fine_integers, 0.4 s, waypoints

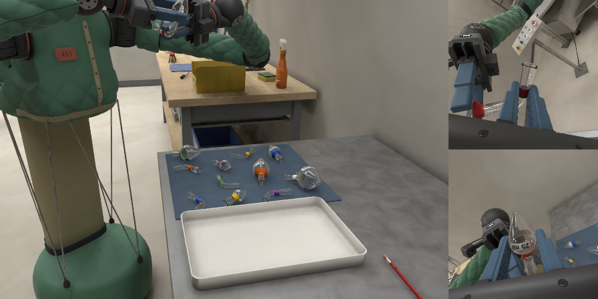R 726 -40 443, 28 94 -19, 78 -34 -53, 35. L 672 -29 393, -11 -97 -20, -28 22 -93, 13. Camera 1406 -650 488, -61 69 -39, 75 66 0
72650,-4002,44325,-17448,-6498,-9173,3544,67212,-2947,39341,2208,-22359,17923,1259

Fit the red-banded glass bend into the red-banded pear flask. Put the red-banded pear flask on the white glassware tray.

72431,-3866,43963,-17520,-6655,-9082,0,68092,-2888,40660,2196,-22393,18036,0
